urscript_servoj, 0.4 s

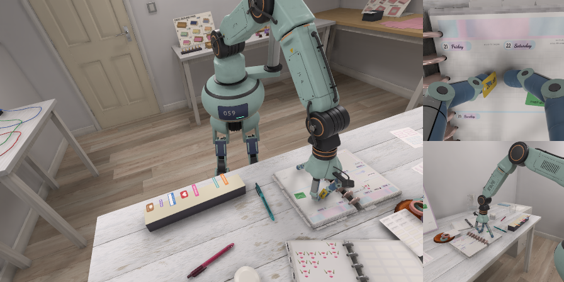R joints -25 52 86 -4 28 129, 520 262 781, 11 8 -99, -19 -98 -10, 81, tips 0 -12 147, 19 11 147, -98 56 127. Torso joints 280. Base. Camera 942 23 1353, -78 -14 -62, -6 99 -14
servoj([-0.4327, 0.8993, 1.5032, -0.0675, 0.4860, 2.2492])
rq_move(109)
set_thumb([0.000, -0.012, 0.147])
set_index([0.019, 0.011, 0.147])
set_middle([-0.098, 0.056, 0.127])
set_torso([0.280])
set_base([0.000, 0.000, 0.0000])

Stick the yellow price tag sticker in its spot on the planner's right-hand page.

servoj([-0.4338, 0.8983, 1.5028, -0.0654, 0.4881, 2.2489])
rq_move(108)
set_index([0.019, 0.010, 0.147])
set_middle([-0.097, 0.056, 0.127])
